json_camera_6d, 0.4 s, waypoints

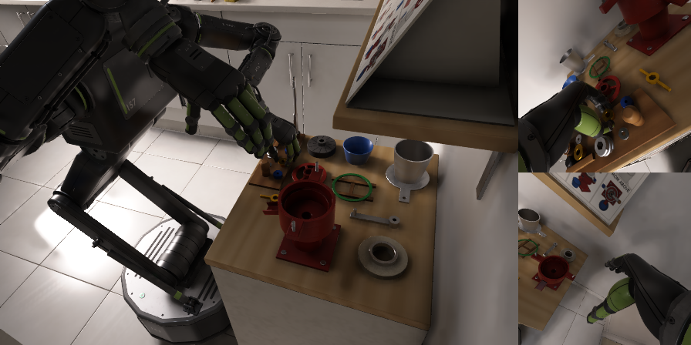R -45 -56 500, 10 73 68, 92 18 -33, 96, tips 15 -12 123, 21 106 124, 4 106 125, -13 107 122, -28 104 102. L 69 -36 995, 17 74 65, -88 -18 44, 21, tips 15 -26 125, 24 -61 126, 6 -61 125, -10 -40 60, -21 -41 54. Base. Camera 686, -10 -73 -68
{"right": {"position": [-0.045, -0.056, 0.500], "rotation": [0.367, -0.661, 0.654, 0.925, 0.183, -0.334], "gripper": 0.096, "thumb": [0.015, -0.012, 0.123], "index": [0.021, 0.106, 0.124], "middle": [0.004, 0.106, 0.125], "ring": [-0.013, 0.107, 0.122], "little": [-0.028, 0.104, 0.102]}, "left": {"position": [0.069, -0.036, 0.995], "rotation": [-0.443, 0.648, -0.620, -0.880, -0.179, 0.441], "gripper": 0.021, "thumb": [0.015, -0.026, 0.125], "index": [0.024, -0.061, 0.126], "middle": [0.006, -0.061, 0.125], "ring": [-0.010, -0.040, 0.060], "little": [-0.021, -0.041, 0.054]}, "base": [0.000, 0.000, 0.000]}

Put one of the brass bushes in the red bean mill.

{"right": {"position": [-0.045, -0.056, 0.500], "rotation": [0.367, -0.660, 0.655, 0.925, 0.183, -0.334], "gripper": 0.096, "thumb": [0.015, -0.012, 0.123], "index": [0.021, 0.106, 0.124], "middle": [0.004, 0.106, 0.125], "ring": [-0.013, 0.107, 0.122], "little": [-0.028, 0.104, 0.102]}, "left": {"position": [0.067, -0.050, 0.930], "rotation": [-0.486, 0.634, -0.601, -0.857, -0.210, 0.471], "gripper": 0.006, "thumb": [0.016, -0.035, 0.123], "index": [0.023, -0.056, 0.124], "middle": [0.006, -0.059, 0.124], "ring": [-0.010, -0.041, 0.058], "little": [-0.021, -0.041, 0.052]}, "base": [0.000, 0.000, 0.000]}
